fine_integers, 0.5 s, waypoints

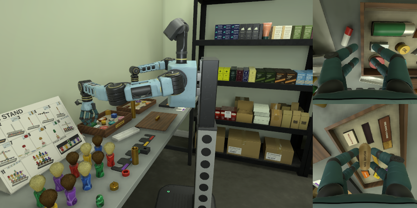R 433 -331 104, 0 1 -100, 83 -55 0, 21, tips 18 -18 130, 19 19 131, -19 18 131, -19 -18 131. L 582 149 83, -1 0 -100, -22 -98 0, 28, tips 19 22 131, 19 -22 131, -19 -22 131, -19 22 131. Base. Camera -14 1208 553, 17 -94 -30, -98 -17 -1
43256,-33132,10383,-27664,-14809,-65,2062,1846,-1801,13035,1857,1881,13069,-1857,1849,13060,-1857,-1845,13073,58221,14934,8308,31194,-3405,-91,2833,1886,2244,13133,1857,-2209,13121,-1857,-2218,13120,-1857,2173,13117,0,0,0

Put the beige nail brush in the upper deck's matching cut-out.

39080,-36202,7377,-24961,-19013,23,606,1845,-800,12643,1857,291,12474,-1857,304,12447,-1857,-318,12554,58223,14930,8309,31194,-3404,-84,2809,1884,2245,13161,1857,-2212,13140,-1857,-2256,13128,-1857,2210,13125,0,-19,-1
